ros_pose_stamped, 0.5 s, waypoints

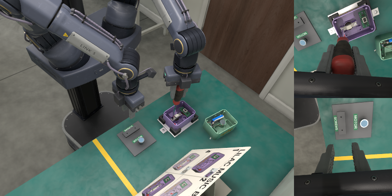R 431 -175 962, -1 0 -100, 99 -16 -1, 30. L 526 -23 1001, 0 0 -100, 62 78 0, 29. Base. Camera 769 -506 1624, -39 49 -78, 75 66 4
right_pose: {position: {x: 0.4305, y: -0.1748, z: 0.9617}, orientation: {x: -0.762, y: -0.648, z: 0.002, w: 0.004}}
right_gripper: {position: 0.0304}
left_pose: {position: {x: 0.5263, y: -0.0233, z: 1.0005}, orientation: {x: 0.329, y: 0.944, z: 0.001, w: 0.001}}
left_gripper: {position: 0.0288}
base: {forward: 0.0000, left: 0.0000, turn_left: 0.000}

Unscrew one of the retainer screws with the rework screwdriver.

right_pose: {position: {x: 0.4304, y: -0.1747, z: 0.9619}, orientation: {x: -0.762, y: -0.648, z: 0.002, w: 0.003}}
left_pose: {position: {x: 0.5278, y: -0.0215, z: 1.0087}, orientation: {x: 0.718, y: 0.696, z: -0.002, w: 0.002}}
left_gripper: {position: 0.0002}
base: {forward: -0.0001, left: 0.0002, turn_left: 0.000}
